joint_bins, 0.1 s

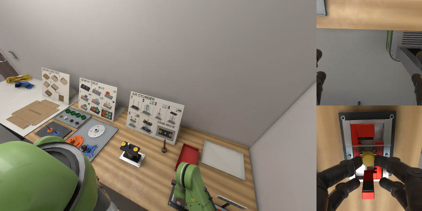R joints -42 -47 73 81 128 137 -9, 291 -5 69, 0 0 -100, -100 1 0, 13, tips 18 -15 147, 18 14 147, -18 22 146, -18 -22 146. L joints 74 -61 92 87 75 -165 91, 152 445 170, 0 0 -100, 0 -100 0, 126, tips 18 74 147, 18 -74 147, -18 -74 147, -18 74 147. Torso joints 780. Base. Camera 108 34 785, 69 30 -66, 40 -92 0

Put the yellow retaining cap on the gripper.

128 128 128 128 128 128 128 1 128 125 129 128 133 131 128 128 128 128 128 128 128 128 128 128 128 128 128 255 128 128 128 128 128 128 128 128 128 128 128 128 128 128 128 128
